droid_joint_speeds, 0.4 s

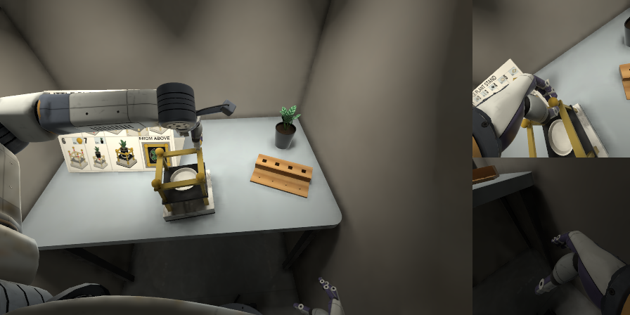R joints -50 2 0 108 -53 -3 114, 258 -201 672, 50 50 -70, 70 -71 0, 96, tips 15 -12 123, 21 106 124, 4 106 125, -13 107 122, -28 104 102. L joints 90 52 -91 124 53 -91 93, 518 210 1022, 0 0 -100, -93 -37 0, 15, tips 15 -32 124, 24 -63 125, 6 -62 125, -10 -41 58, -20 -37 58. Torso joints 720. Base. Camera 127 15 1429, 65 13 -75, 19 -98 0

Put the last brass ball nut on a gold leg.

[0.00, 0.00, 0.00, 0.00, 0.00, 0.00, 0.00, 0.00, 0.000, 0.000, 0.000, 0.000, 0.000, 0.000, 0.000, 0.000, 0.000, 0.000, 0.000, 0.000, 0.000, 0.000, 0.000, 0.00, 0.00, -0.08, 0.00, -0.04, 0.06, 0.04, 0.99, 0.000, 0.000, 0.000, 0.000, 0.000, 0.000, 0.000, 0.000, 0.000, 0.000, 0.000, 0.000, 0.000, 0.000, 0.000, 0.000, 0.000, 0.000, 0.000]
